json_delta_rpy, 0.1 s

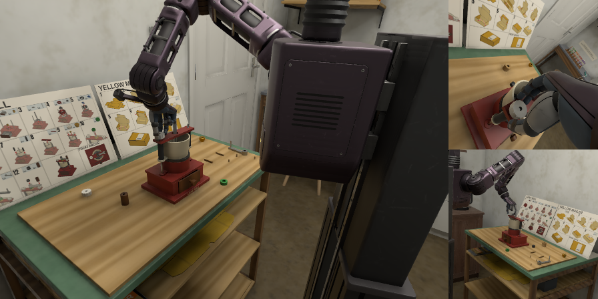R 427 -179 219, 0 0 -100, 10 -100 0, 35, tips 13 15 105, 20 63 105, 5 62 106, -8 34 51, -18 33 46. Base. Camera 103 488 523, 17 -88 -43, -98 -22 5

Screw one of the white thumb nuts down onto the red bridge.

{"arm": {"position": {"x": 0.2, "y": -0.4, "z": -0.4}, "rotation": {"roll": 0.0, "pitch": 0.0, "yaw": 8.0}, "grip": 0.42}}
